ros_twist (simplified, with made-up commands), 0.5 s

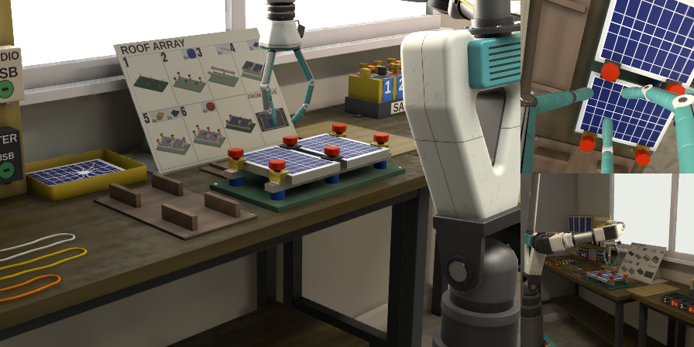R 582 -119 119, -1 1 -100, -98 22 1, 45, tips 0 -29 199, 25 15 199, -25 15 199. Base. Camera -685 1087 525, 71 -64 -29, -67 -74 0

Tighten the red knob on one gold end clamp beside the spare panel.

twist: {linear: {x: 0.004, y: 0.090, z: 0.000}, angular: {x: 0.02, y: -0.02, z: 1.91}}
gripper: {position: 0.045}
thumb: {thumb_x: 0.000, thumb_y: 0.000, thumb_z: 0.000}
index: {index_x: 0.000, index_y: 0.000, index_z: 0.000}
middle: {middle_x: 0.000, middle_y: 0.000, middle_z: 0.000}
cmd_vel: {linear: {x: 0.000, y: 0.000}, angular: {z: 0.000}}
